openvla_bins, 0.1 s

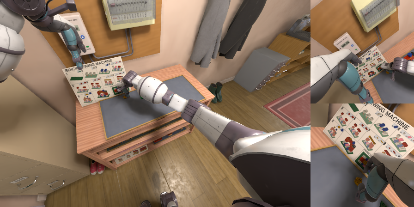R -256 -76 932, -1 62 78, -69 -57 45, 25, tips 24 26 133, 25 90 135, 9 54 93. L -324 -204 478, 0 62 78, 33 74 -59, 119, tips 22 14 152, 30 -130 154, 6 -130 154. Camera 1496, 0 -62 -78

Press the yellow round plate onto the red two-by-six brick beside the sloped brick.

128 128 128 128 128 128 55 128 128 128 128 128 128 128 128 128 128 128 128 128 128 128 255 128 128 128 128 128 128 128 128 128
